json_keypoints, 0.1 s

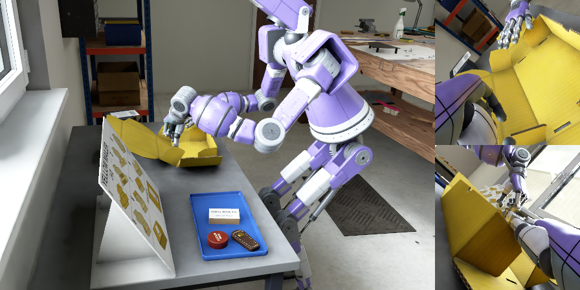R 473 -148 15, 42 45 -79, 37 70 60, 29, tips 55 104 74, 27 144 97, 4 154 102, -18 145 97. L 568 101 92, 18 1 -98, -7 100 0, 13, tips 17 -27 107, 17 -67 108, 6 -43 75, -10 -41 66. Base. Camera 703 1444 655, -20 -90 -39, -98 21 2
{"right": {"points": [422.5, -202.6, 109.0, 463.5, -165.6, -0.4, 482.0, -130.8, 29.5], "thumb": [55.4, 104.1, 74.1], "index": [26.6, 143.7, 97.0], "middle": [4.3, 153.5, 101.9], "ring": [-17.9, 145.0, 97.4]}, "left": {"points": [545.9, 99.8, 210.2, 566.6, 117.9, 92.3, 569.0, 85.0, 92.3], "thumb": [17.2, -27.2, 106.6], "index": [17.3, -67.0, 107.6], "middle": [5.9, -43.3, 74.7], "ring": [-9.9, -40.5, 66.1]}, "base": [0.0, 0.0, 0.000]}

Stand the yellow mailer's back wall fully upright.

{"right": {"points": [421.8, -200.5, 100.8, 463.0, -166.8, -10.0, 482.8, -128.4, 22.1], "thumb": [59.1, 100.1, 77.5], "middle": [4.3, 153.6, 101.8], "ring": [-18.1, 145.3, 97.0]}, "left": {"points": [546.2, 99.4, 209.6, 567.3, 117.6, 91.8, 569.7, 84.7, 91.7], "thumb": [17.2, -27.3, 106.6], "index": [17.2, -66.1, 107.8], "middle": [5.8, -43.3, 74.6], "ring": [-9.9, -40.5, 66.2]}, "base": [0.1, 0.0, 0.000]}
